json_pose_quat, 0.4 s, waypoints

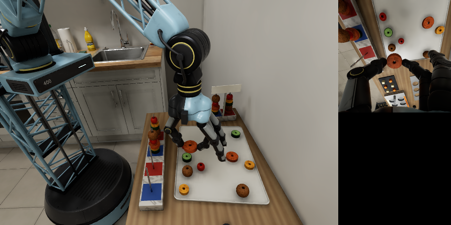R 819 -130 163, 1 0 -100, 100 5 1, 39, tips 0 -33 176, 30 95 176, 0 29 178, -30 95 176. Camera 922 -511 546, -33 76 -56, 93 35 -7
{"arm": {"position": [0.819, -0.130, 0.163], "rotation": [0.005, 0.689, 0.725, 0.002], "gripper": 0.039, "thumb": [0.000, -0.033, 0.176], "index": [0.030, 0.095, 0.176], "middle": [0.000, 0.029, 0.178], "ring": [-0.030, 0.095, 0.176]}}

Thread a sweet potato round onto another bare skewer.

{"arm": {"position": [0.723, -0.154, 0.184], "rotation": [-0.002, 0.599, 0.801, 0.000], "gripper": 0.024, "thumb": [0.000, -0.025, 0.174], "index": [0.030, 0.094, 0.177], "middle": [0.000, 0.017, 0.175], "ring": [-0.030, 0.094, 0.177]}}
